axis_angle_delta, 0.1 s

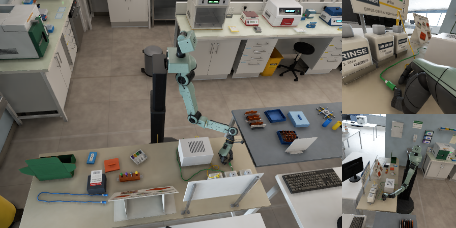R 443 -433 1, 25 -43 -87, -87 -50 0, 7, tips 23 37 129, 24 74 131, 8 53 79, -13 50 70. Base. Camera -167 -1271 1571, 9 65 -75, 100 -6 6

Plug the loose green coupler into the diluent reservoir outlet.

position: 0.0 0.0 0.0; gripper: 1.5; thumb: -0.1 -0.4 0.0; index: 0.0 0.6 0.0; middle: 0.0 0.0 0.7; ring: 0.0 -0.1 0.7
base: 0.0 0.0 0.0
